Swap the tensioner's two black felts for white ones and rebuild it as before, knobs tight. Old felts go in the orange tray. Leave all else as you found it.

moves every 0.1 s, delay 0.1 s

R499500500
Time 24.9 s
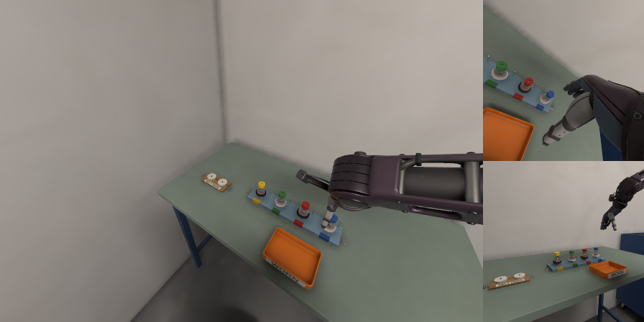C537 R557585312500600500572500570081t513490603i518589604m503590605r489590602l476588586e578513246 E546536

hold
Ri501500500r500491501l500498501
Rm501500500r500464495l502480506
Ri502500500m502500500r502446473l505455497
Rr502455456l506448474
Rl504465460
Rr501496480
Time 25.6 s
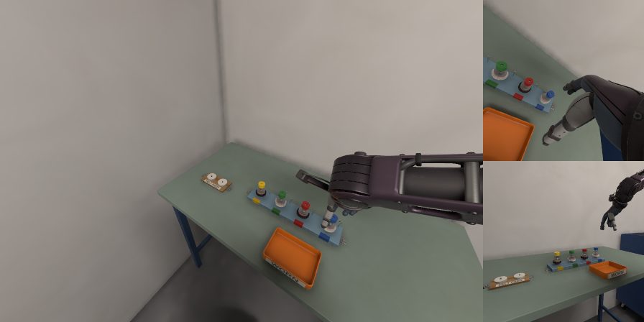C537 R557585312500600500572500570081t513490603i520589604m505590605r491534570l481536575e578513246 E546536

Rl500499487
Rr500500498l501500498
R499502500r500501496l500501497
R499506500r500500498l501500498e500507500
R499510500r500500498e500511500
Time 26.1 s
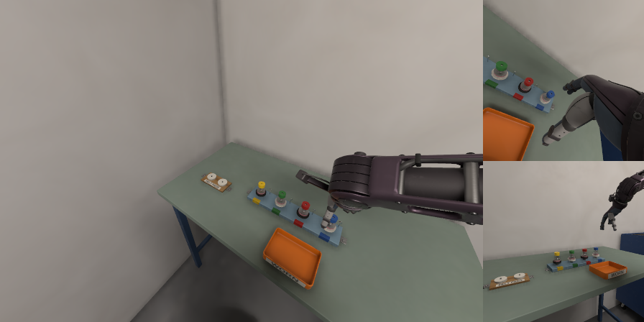C537 R557585312500600500572500569081t513489603i520589604m505590605r492534557l482533551e578513246 E546536

R499510500r500500499l500500499e499511500
R499504500
hold
hold
hold
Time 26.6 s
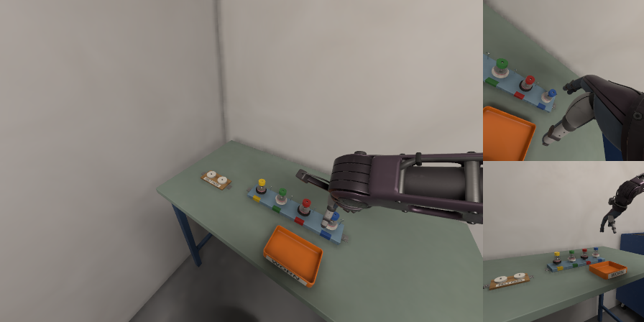C537 R557585312500600500572500570081t513489603i520589604m505590605r492534556l482533550e578513246 E546536

hold
R500500499
R501500498 B500501501
R503500497500501500500 B500502503
R504500496 B500502506
R506500495500502500500 B500503507
R508499492500502500500 B500504509
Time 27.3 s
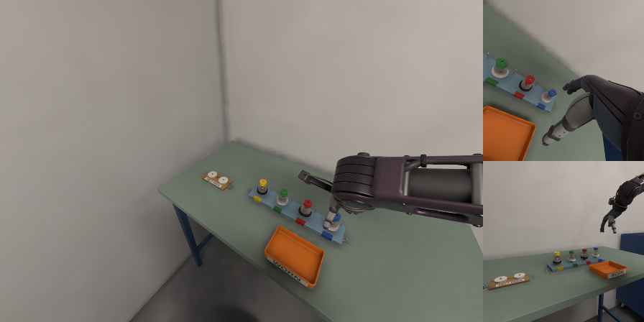C537 R558585311500600500573500569081t513489603i520589604m505590605r492534556l482533550e579513244 E546536

R510499490500502500500 B500505510
R511500489500503499500 B500505512
R514500488500503499500 B499506514
R515500486500504500500 B499507516
R516500484500504500500 B499508517
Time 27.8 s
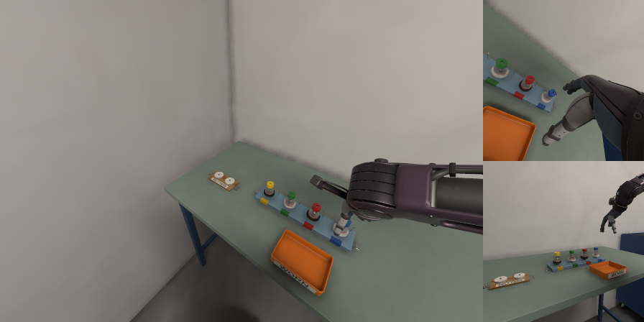C537 R564585306500600500575500566081t513489603i520589604m505590605r492534556l482533550e583512239 E546536

R516500483500504500500 B500508518
R518500482499504500500e509497481 B500509520
R520500481499504500500 B500510521
R520499479500505500500 B499510522
R520499478500505499500 B499510522
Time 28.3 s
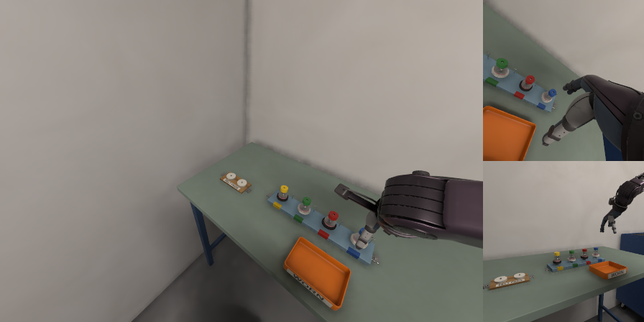C537 R573585297500600500580500560081t513489603i520589604m505590605r492534556l482533550e588512230 E546536

R520499476500506499500 B499510524
R521500475500505500500 B500511524
R521500475500506500500e509500472 B500511525
R521500474499506500500 B499512525
R520500473499506500500 B499512525
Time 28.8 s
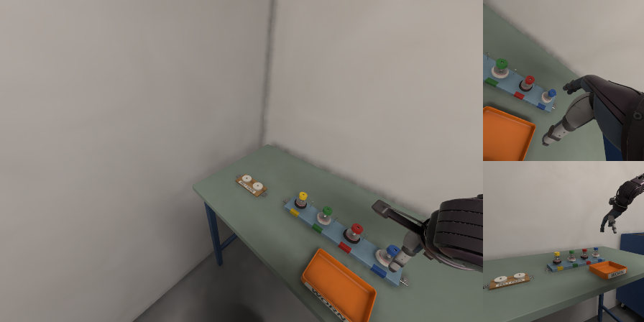C537 R584585286500600501585500553081t513489603i520589604m505590605r492534556l482533550e593512218 E546536

R519499472499505500500 B499511525
R519500472500505499500 B500511525
R519500472500506499500e505504469 B499511525
R518500472500506500500e503505469 B499512525
R516499473499506500500 B499511525
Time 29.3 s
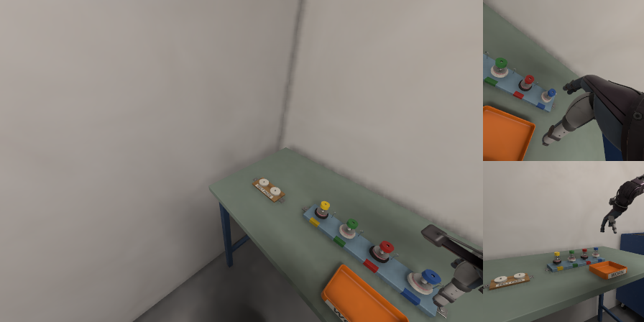C537 R594585272500600500589500545081t513489603i520589604m505590605r492534556l482533550e596515203 E546536

R516499473500505500500 B500511524
R516500473500505500500 B500510523
R515500474500505500500 B500510522
R513500474499505500500 B499510522
R512499476499505499500e499509472 B499509520
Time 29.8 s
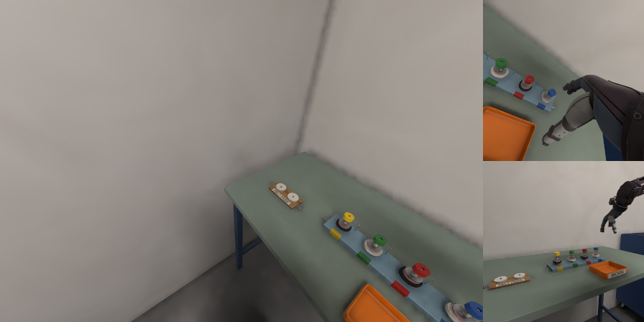C536 R602585259500600501593500537081t513489603i520589604m505590605r492534556l482533550e597520187 E546536

R510500477499504499500e498509474 B499509519
R510500478500504500500e497510475 B500508518
R509500480500504500500 B500508517
R508500483500503500500 B500506515
R507500484500503500500 B500506513
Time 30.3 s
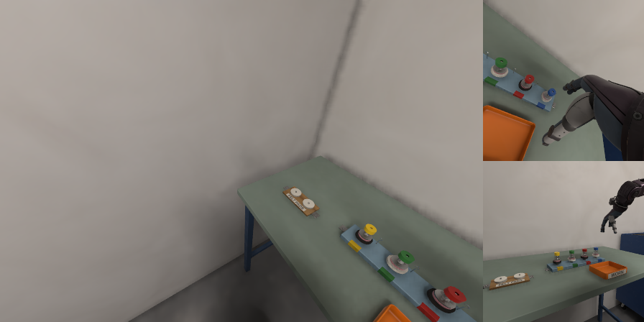C536 R607585249500600500595500530081t513489603i520589604m505590605r492534556l482533550e597525176 E546536

R505500486500503500500 B500505512
R504499488 B500505510
R503499491499502500500 B499504508
R503500492 B499503506
R502500494 B500502505
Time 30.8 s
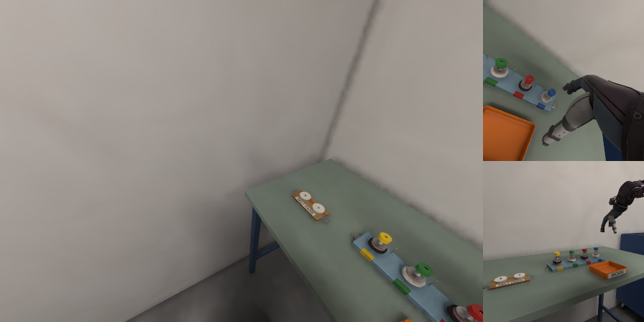C537 R610585242500600500596500527081t513489603i520589604m505590605r492534556l482533550e596530169 E546536

R501500496500501499500
hold
hold
hold
hold
R499500501
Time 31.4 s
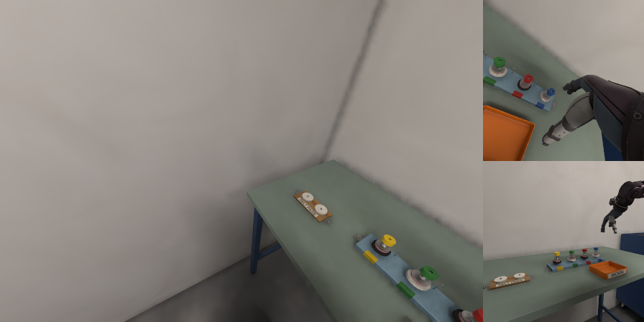C536 R610585241500600500597500526081t513489603i520589604m505590605r492534556l482533550e596531168 E546536

R499502501501501502500
R499505501502502504500
R499507501503503506500e502512496
R498509501504505508500e503516495
R498512500504506510500e503518494
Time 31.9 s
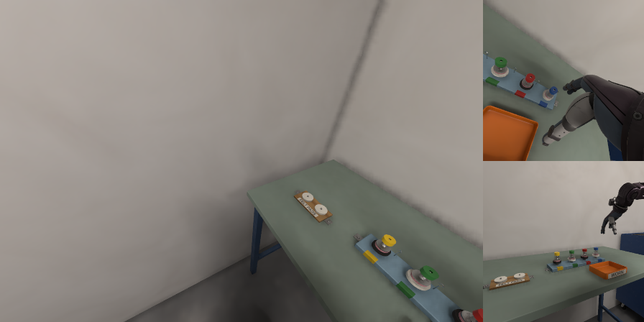C536 R610587241493600504597506522081t513489603i520589604m505590605r492534556l482533550e596534167 E546536

R499514499505507511500e502519493
R499515498506509513500e501522491
R499516496507511514500e500526489
R500518493507513516500e498528487
R502519490507515517500e495528483
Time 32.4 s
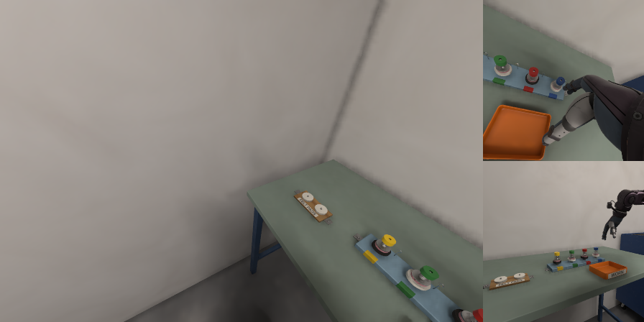C536 R609595240473595516596526508081t513489603i520589604m505590605r492534556l482533550e597545163 E546536

R503520486508518518500e491527481
R505520482508520518500e489526478
R506519476507522518500e484524476
R508519470506524518500e480521474
R510518463506527518500
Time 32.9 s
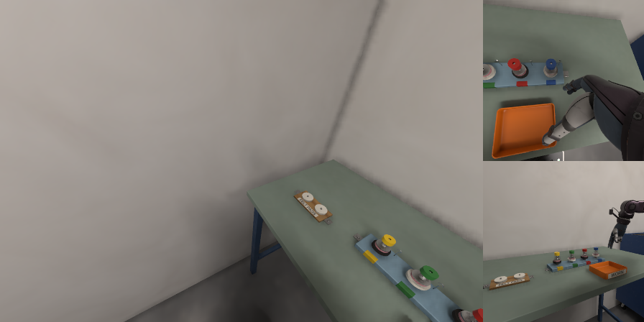C536 R611604231456581539583554483081t513489603i520589604m505590605r492534556l482533550e591557153 E546536

R512515456505529517500
R513512449504531515500
R513507442502533513500e465505470
R513501436501533510500
R513493430498534508500
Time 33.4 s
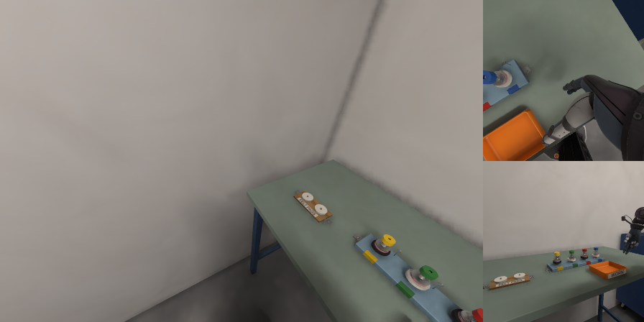C536 R618608207466567566549572452081t513489603i520589604m505590605r492534556l482533550e575562139 E546536

R513484427497534505500
R512475427495533504500e467429487
R510468432494531502500e472418495
R508463440491531503500e478417504
R506459446489531504500e485427512
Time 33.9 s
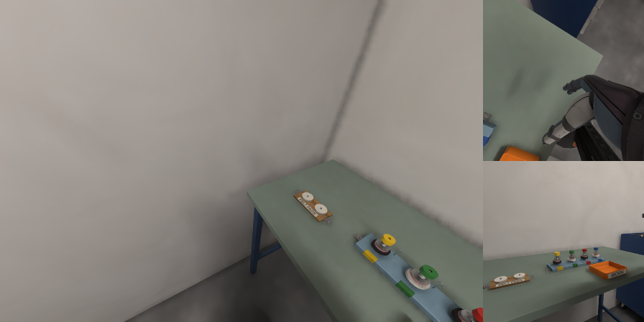C536 R624598175497570571513571430081t513489603i520589604m505590605r492534556l482533550e560540133 E546536

R501468463489527507500e496444518
R499478477490523509500e504455522
R499483486489522511500e511460526
R499487493489521511500e516464530
R499489498488521511500e519468532
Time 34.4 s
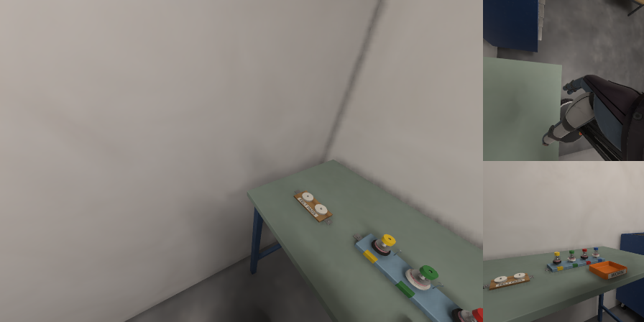C536 R625587162512583555474556422081t513489603i520589604m505590605r492534556l482533550e562517144 E546536

R500491503488520509500e521472535
R502492507488518509500e523477537
R504495511489516508500e525482538
R505497514489515507500e526486538
R505500517489514507500e526490538
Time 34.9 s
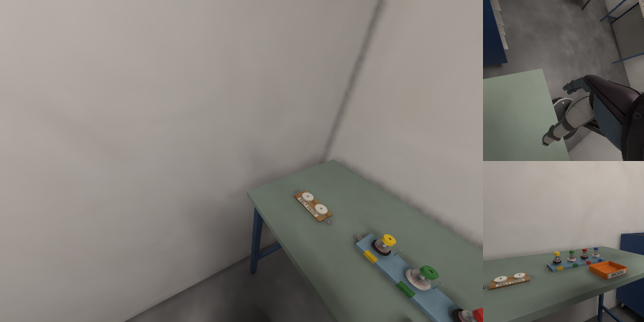C536 R626584164513593534444535425081t513489603i520589604m505590605r492534556l482533550e572506161 E546536

R504503519490512506500e526495537
R504506520490511506500e525499536
R503508520491510505500e524502535
R502510520491509505500e522505533
R501512520492508505500e520508530
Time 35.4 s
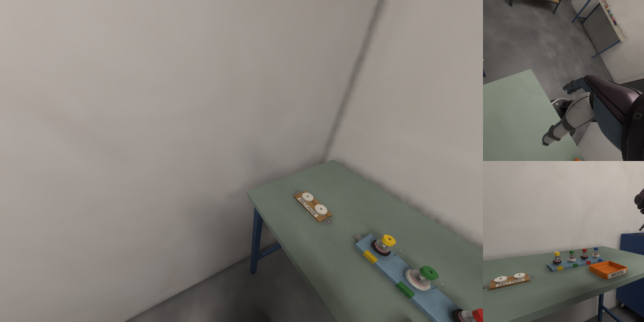C536 R628587172508598516428517433081t513489603i520589604m505590605r492534556l482533550e583505179 E546536

R500513519493507505500e519509527
R500513517494507504500e517510525
R499512515494506503500
R498512513494505503500
R498510511496504503500
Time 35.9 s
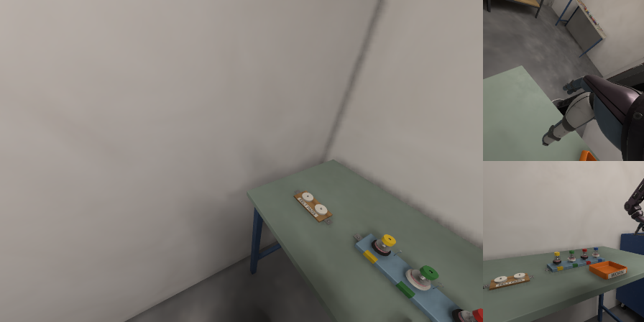C536 R628593179503600504420505440081t513489603i520589604m505590605r492534556l482533550e591509190 E546536

R498509509497503502500
R498507507498502501500
R498505505498501501500e505504509
R498502503
hold
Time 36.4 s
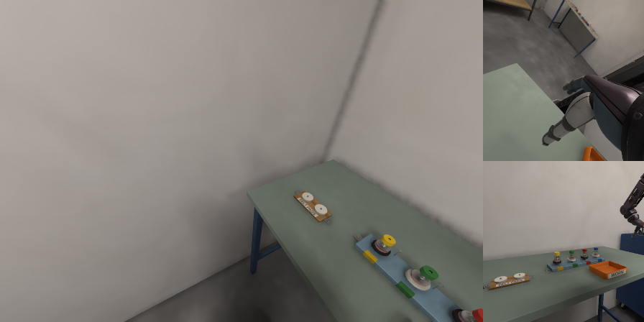C536 R628597182500600500418500442081t513489603i520589604m505590605r492534556l482533550e594512195 E546536

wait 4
R498499501
hold
R498499501
hold
hold
B500500501
B501501508
B502502518
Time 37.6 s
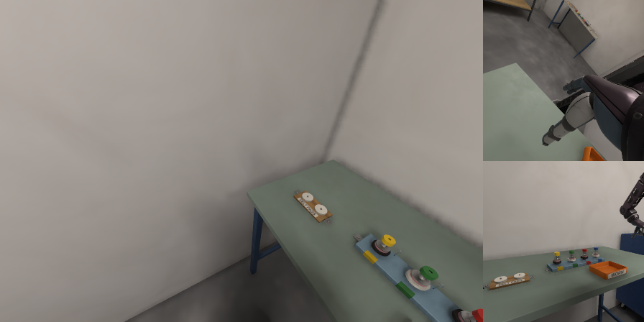C536 R627597182500600500418500442081t513489603i520589604m505590605r492534556l482533550e594512195 E546536

B503503530
B505504542
B506505552
B507506561
B507507567
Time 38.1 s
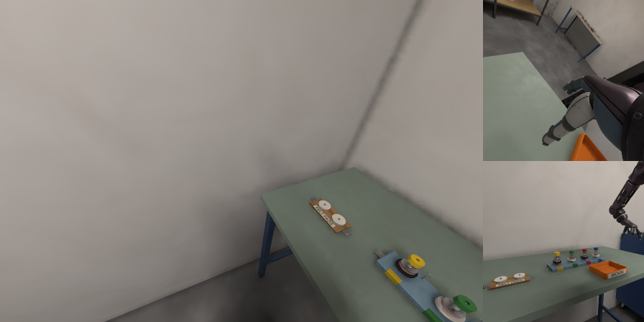C536 R627597182500600500418500442081t513489603i520589604m505590605r492534556l482533550e594512198 E546536

B508508575
B508509579
B509509581
B509509582
B509508583
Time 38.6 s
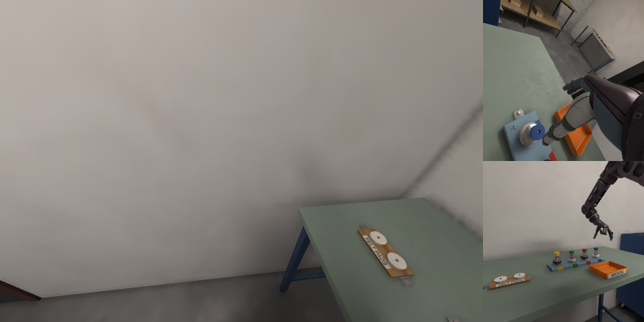C536 R627597182500600500418500442081t513489603i520589604m505590605r492534556l482533550e594512199 E546536

B508508578
B508508574
B507507567
B507506562
B506505551
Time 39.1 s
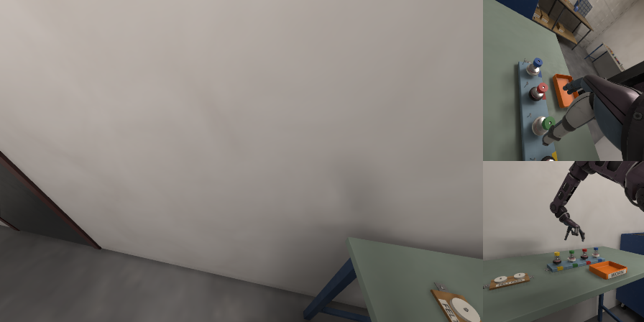C537 R627597182500600500418500442081t513489603i520589604m505590605r492534556l482533550e594512197 E546536

B505504542
B503503530
B502502519
hold
hold
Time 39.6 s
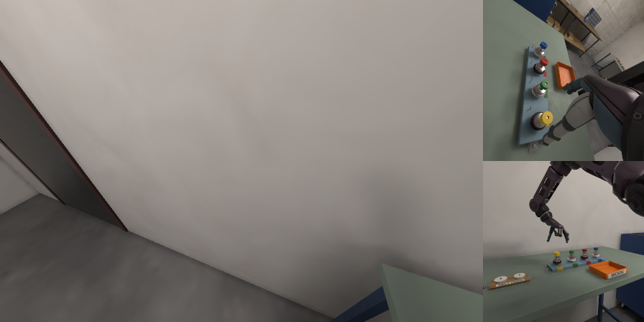C537 R627597182500600500418500442081t513489603i520589604m505590605r492534556l482533550e594512195 E546536

hold
hold
hold
hold
E493501
E476502
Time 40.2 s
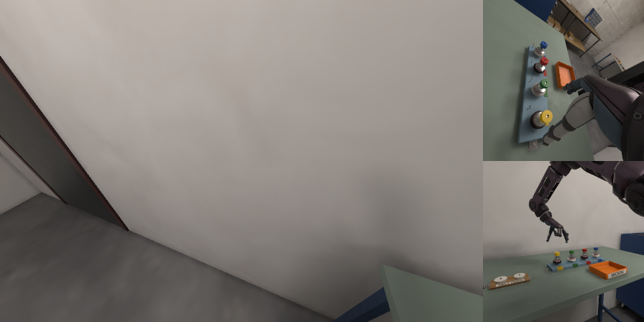C536 R627597182500600500418500442081t513489603i520589604m505590605r492534556l482533550e594512195 E546536

E450505
E420507
E391510
E367512
E347514
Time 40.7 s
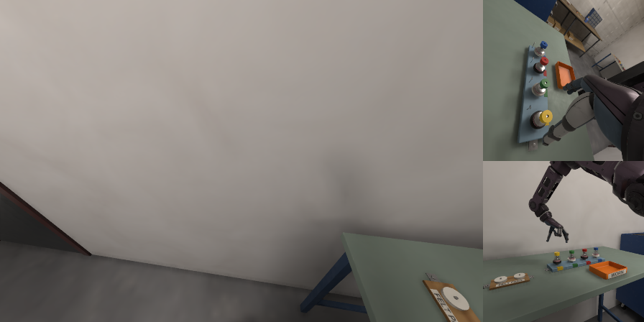C538 R635596229500600500443500418081t513489603i520589604m505590605r492534556l482533550e599511229 E526538

E333515
E326516
E327516
E335516
E350514
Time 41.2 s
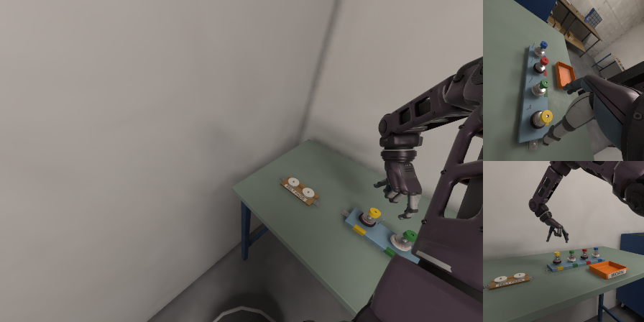C543 R586594333500600500527500404081t513489603i520589604m505590605r492534556l482533550e563509305 E476543

E370512
E395510
E425507
hold
hold
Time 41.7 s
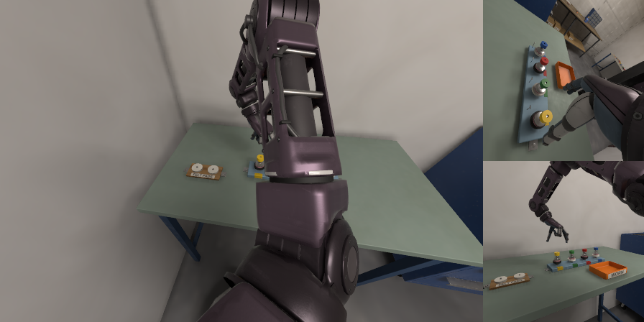C546 R511593364500600500577500436081t513489603i520589604m505590605r492534556l482533550e508508328 E441546

hold
hold
hold
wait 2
R500508498500501500500t500506501i500492501m500493500
R499517497500503500500t500512501i500485501m500488500
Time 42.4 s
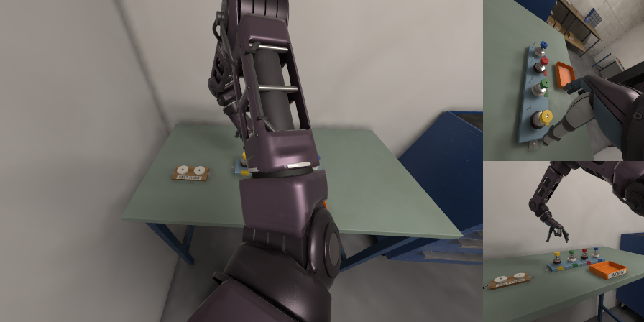C547 R506594364500600500579500439081t513490604i520587605m505588605r492534556l482533550e504508328 E439546

R498530496500504500500t500512501m500488500
R498536496500505500500t500512500i500489500m500488500
R498533496500505500500t500512500i500489500m500488500e505523515
R499523497t500513500i500488500m500488500
R500511498t500503500i500500499m500498500
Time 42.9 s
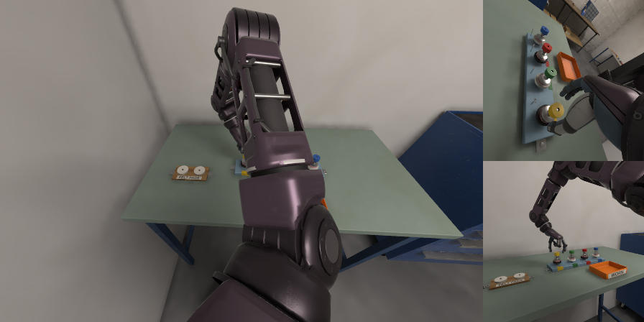C547 R505608363500600500575500434045t513510605i520566606m505569605r492534556l482533550e504517334 E439546

Rt501517498i500494499m500493499r500500499l500500499
R500500499500501500500t500503500i500497500m500495500r500501500l501500500
Rt500503500m500495500r500501500
Rt500511498i499494500m500493499r500500499
Rt500499500i500500501m500499500r500499500
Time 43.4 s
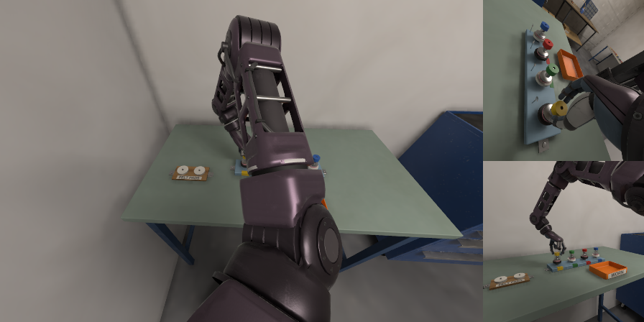C547 R505609363500600500574500433030t513518604i520561605m505562605r492534555l483533550e504518334 E439546

Rt500503500i500495500m500495500
Rt500497501i501495500m500496501
Ri500493499
Rt500498500i500494500m500495500r500501500
Ri500497500m500494500
Ri500501500m500497500
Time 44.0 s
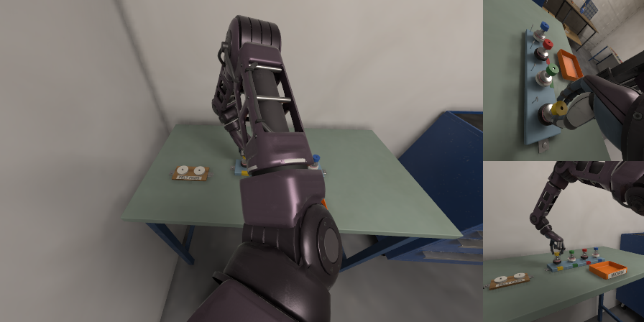C547 R505609363500600500574500433024t513517605i520554606m505554606r492534556l483533550e504518335 E439546

Rt501513497i499495498m500495497r500500499l500500499
Rt502524494i498490497m500491495r500500497l500500498
Rt502523494i498489497m500490495
Rt502520495l500500498
R500499499501493500500t502519494i499489496r500500498l501500498
R500500499501482500500r500500498
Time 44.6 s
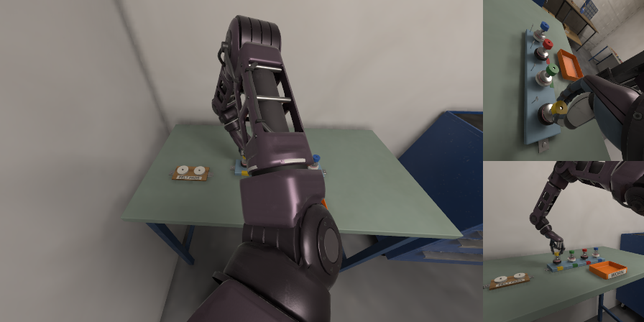C547 R505609363500600500576500434020t512521604i520554605m506554605r492534552l482533547e504518334 E439546

R500499499500468500500m499489496r500500498l500500498e498490494
R500499499500455500500r500500498l500500498e503487493
R501499499500446500500t502520494m499490496r500500498e517487494
R501499499500442500500r500500498l500501498e529489496
R501499499500442500500t502523492i498488496m500490495r500501498e538494499
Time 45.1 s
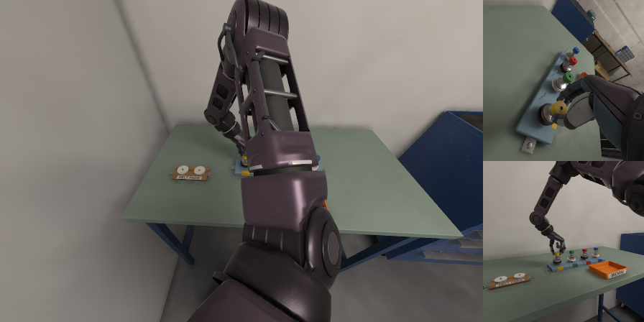C547 R506609363500600500600500501020t514521604i520553605m505553605r492534549l482533545e509512331 E439546

R500499499501442500500t501526491i498487496m500489495e540495498
R500499499501442500500t501529489i498486495m500488494l500501499e544498497
R500499500501441499500r499501499
R500499500501441499500
R500499499501442499500l500501500
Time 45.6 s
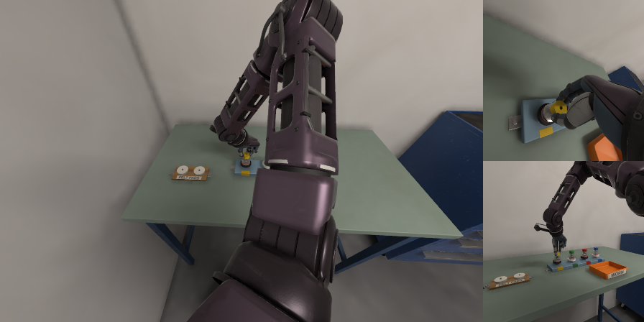C547 R505609363500600500556500583019t513521604i521553605m506553605r492535548l482534543e527509329 E439546

R501499499500443500500
R501499499500442500500e536496485
R501499499500442500500
R501499499501442499500
R501499499501442499500
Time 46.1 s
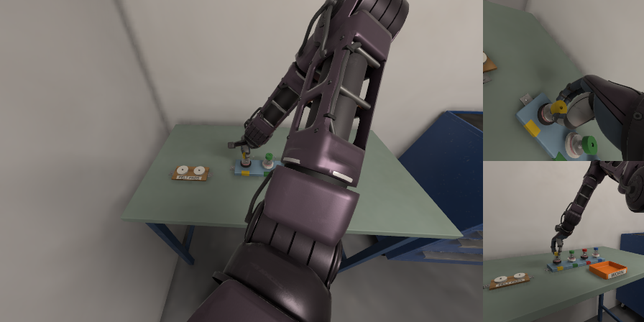C547 R505609363499600500465500594019t513522604i521554605m506554605r491535548l482535543e544508322 E439546

R501499499501442499500
R502499500500442500500
R502500500500442500500t503527489i496484494m499485493r500501499
R502500500500443499500
R502500500501443499500e508536514
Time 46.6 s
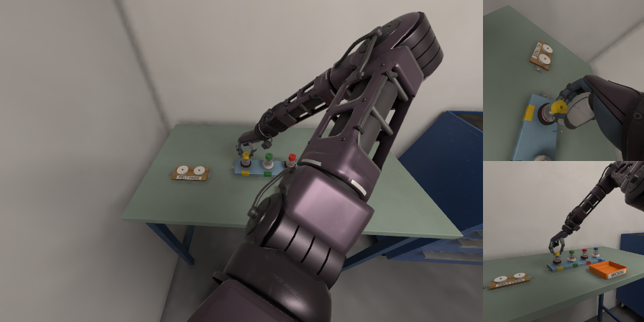C547 R504609362499600500403500525019t512523604i520554605m506555605r491536547l482535543e559521321 E439546

R501500500501442499500
R502499500500442500500
R501500500500442500500
R501500500500442499500t504526490
R502500500500454499500
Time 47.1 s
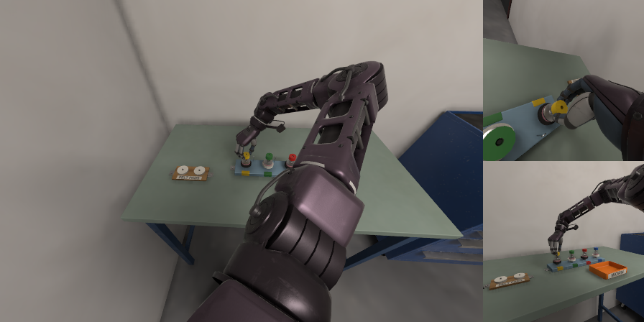C547 R505609362499600500425500434019t512523604i519554605m506555605r491536547l482535543e555537331 E439546

R502500500500475499500
hold
hold
hold
R502500500500504500500t502514496i499491497m499492497
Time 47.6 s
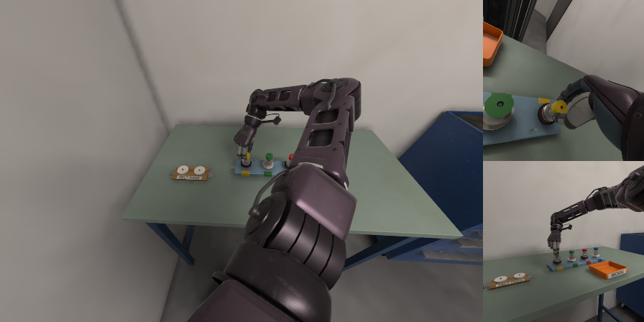C547 R505609363500600500442500419019t512523604i519554605m506555605r491536547l482535543e553542334 E439546

R502500500500508500500t501500500i500499500m500499500
R502500500500518500500t500498500i500502500m500502500
R501500500500528499500t501496500i500504500m501504500
R500500500500543499500t501495500i500506500m500505500r500500501l500500501
R499499500500555500500m500504499r500497503l500498504
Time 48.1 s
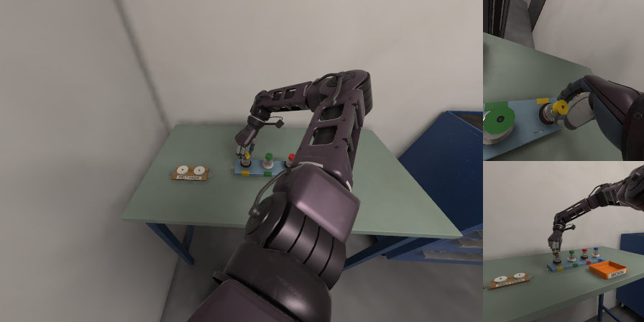C547 R505609363500600500419500442028t512519604i520559606m506560606r491536547l482535543e555535330 E439546

R500498499500563500500t500498500r500499504l500499503
R500498499500565500500m500500499r500499503l501498505
R500499499500565500500i500499499m500499500r500500505
R499499500501564501500
R500499500501564501500i500499500r500500504
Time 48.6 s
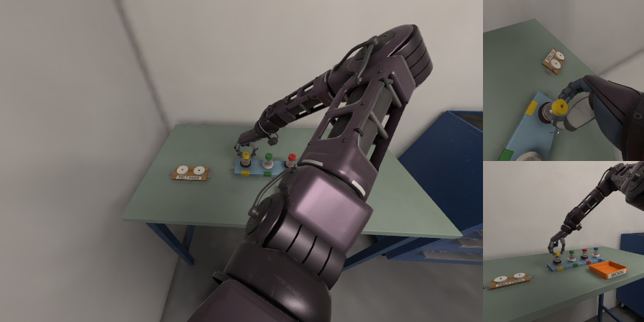C547 R505609362500600499408500540031t512517604i520561605m506561605r492534554l482533549e557518321 E439546

R499499501500563500500r500500502l500500501
R499500501500562500500e460477509
R499500501500562500500
R500500500501562500500
R500500499500563499500e458499516
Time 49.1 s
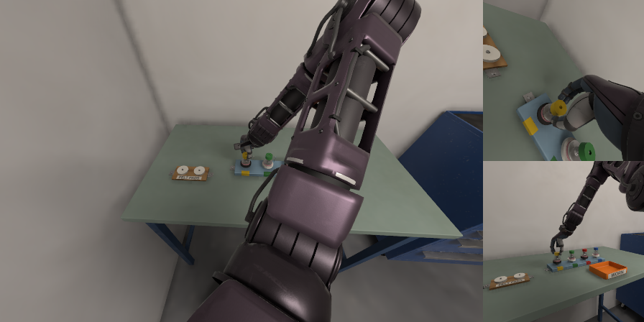C547 R505609363499600500488500599031t512517604i520561605m506561605r492534555l482533550e540508324 E439546

R500500499500563499500
R500500499500563499500e463508516
R500500499500562500500
R500500498500562500500e473515514
R499500498499562500500e472512511
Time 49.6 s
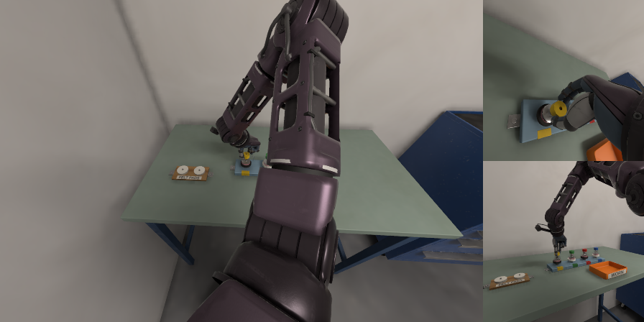C547 R505609363500600501579500561031t512517604i520561605m506561605r492534555l482533550e524512331 E439546

R499500498499563500500e465508508
R499499498499563500500e463506505
R499499498500562500500e466508504
R499500499500563501500e479513506
R499500499500558501500e491516508
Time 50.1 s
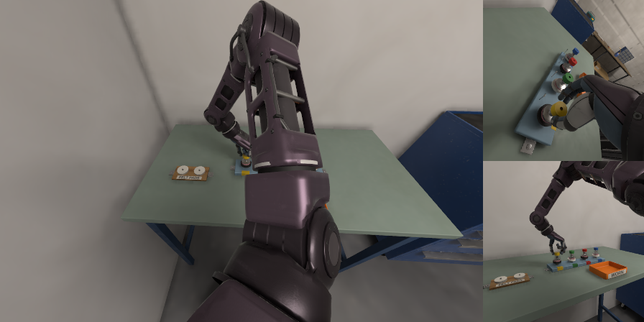C547 R505609363501600500593500463031t512517604i520561605m506561605r492534555l482533550e509516334 E439546

R500500499500540501500
R499499498500518501500
hold
R500499498500500500500
hold
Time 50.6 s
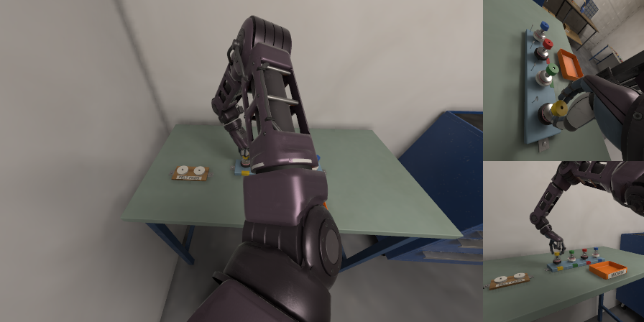C547 R505609363500600500574500433031t512517604i520561605m506561605r492534555l482533550e509519336 E439546

Rt500504500i500495500m500495500
hold
Rt500504500i500494500m500495500
Rt500501500i500494500m500495500
Rt500499500i500494500m500495500
